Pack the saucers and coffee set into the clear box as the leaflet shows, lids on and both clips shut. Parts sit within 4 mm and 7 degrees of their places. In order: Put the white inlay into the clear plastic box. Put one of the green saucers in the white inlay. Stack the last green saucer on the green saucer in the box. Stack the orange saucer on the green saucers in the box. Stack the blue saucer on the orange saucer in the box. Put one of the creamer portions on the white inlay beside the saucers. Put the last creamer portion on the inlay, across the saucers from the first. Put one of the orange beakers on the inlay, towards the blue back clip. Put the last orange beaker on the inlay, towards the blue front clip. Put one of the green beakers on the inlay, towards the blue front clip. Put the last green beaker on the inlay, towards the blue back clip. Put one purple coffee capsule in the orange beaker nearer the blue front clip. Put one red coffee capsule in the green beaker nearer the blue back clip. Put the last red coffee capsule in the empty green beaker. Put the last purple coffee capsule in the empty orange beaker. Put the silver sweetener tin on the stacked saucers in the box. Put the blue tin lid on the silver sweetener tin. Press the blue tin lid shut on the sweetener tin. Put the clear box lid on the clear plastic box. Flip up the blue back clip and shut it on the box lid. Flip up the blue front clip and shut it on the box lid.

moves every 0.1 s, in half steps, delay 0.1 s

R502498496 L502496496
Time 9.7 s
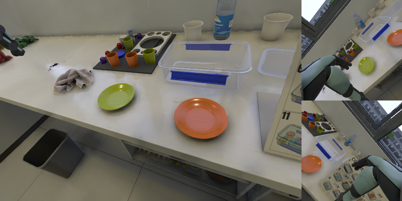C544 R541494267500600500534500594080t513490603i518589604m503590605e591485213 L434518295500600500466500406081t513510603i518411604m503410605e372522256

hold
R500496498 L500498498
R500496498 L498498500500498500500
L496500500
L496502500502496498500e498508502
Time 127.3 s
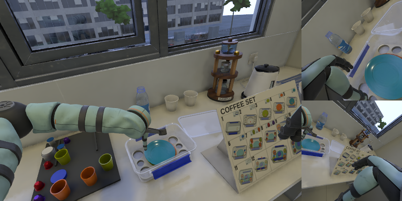C531 R540541275500600500537500593080t513490603i518589604m503590605e597494217 L483608351500600501514501401066t513500605i517421605m504421605e415546313

L488510490500470500500
L490508490498476500500
L494504494498484500500
L496500496500492502500
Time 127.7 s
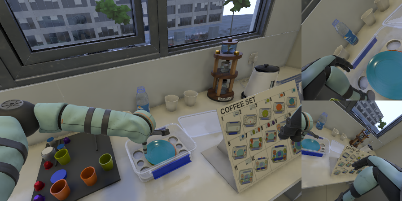C531 R540541275500600500537500593080t513490603i518589604m503590605e597494217 L480611349500600501533500406066t513500605i517421605m504421605e417546314

hold
hold
hold
L502522498500500498500
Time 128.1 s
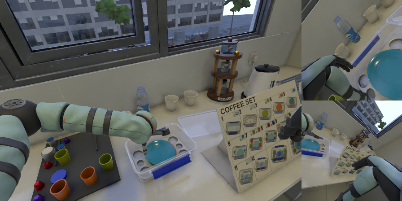C531 R540541275500600500537500593080t513490603i518589604m503590605e597494217 L480611349499600501535501406066t513500605i517421605m504421605e418546314

L502550498
L500568498
L500574498
L500562496
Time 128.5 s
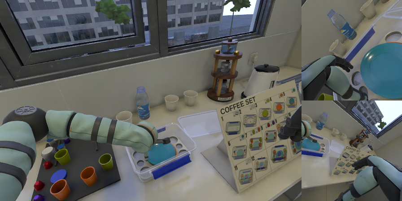C531 R540541275500600500537500593080t513490603i518589604m503590605e597494217 L480625349500600500535500406066t513500605i517421605m504421605e420554316

L498542496
L498520498
L502504498
L506498498
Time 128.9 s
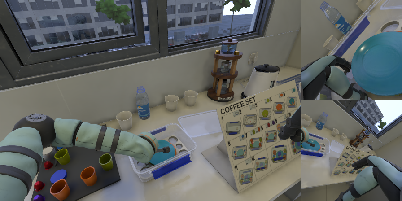C531 R540541275500600500537500593080t513490603i518589604m503590605e597494217 L480631349500600501535501406066t513500605i517421605m504421605e421558316

L510496500
L512494502
L510496502
L506496500
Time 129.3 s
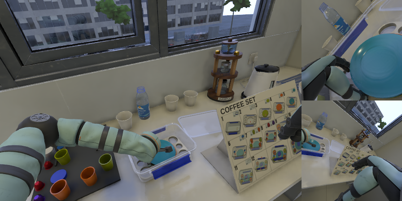C531 R540541275500600500537500593080t513490603i518589604m503590605e597494217 L483631350500600500535501406066t513500605i517421605m504421605e423558317

hold
hold
L496484498500502500500
L494470498
